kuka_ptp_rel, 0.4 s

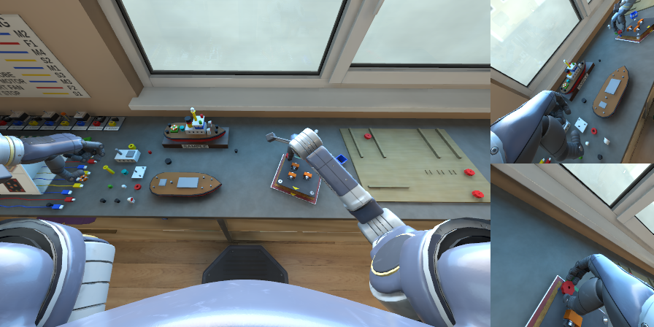R joints 48 39 -79 100 9 -84 56, 516 -187 54, 0 1 -100, 95 -31 0, 23, tips 14 27 124, 24 66 125, 6 65 125, -10 42 57, -22 41 52. L joints 102 64 -59 106 92 -94 -31, 344 420 232, 0 -1 -100, -88 48 0, 21, tips 17 -22 107, 17 -72 108, 6 -43 74, -10 -40 66, -21 -39 60. Torso joints 564. Base. Head 0 57. Camera 102 1 632, 54 0 -84, 0 -100 0

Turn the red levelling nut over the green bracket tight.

R: PTP_REL {A1 -4.38, A2 0.25, A3 2.99, A4 -0.66, A5 -2.47, A6 -5.80, A7 6.23}
R: GRIP(28.8)
R: SET_thumb({thumb_x -3.5, thumb_y -9.9, thumb_z 1.5})
R: SET_index({index_x 0.9, index_y 7.3, index_z 0.8})
R: SET_middle({middle_x 0.1, middle_y 6.7, middle_z 1.1})
R: SET_ring({ring_x 1.4, ring_y -0.4, ring_z 0.1})
L: PTP_REL {A1 0.05, A2 0.00, A3 0.04, A4 0.06, A5 0.04, A6 -0.03, A7 0.01}
L: GRIP(20.6)
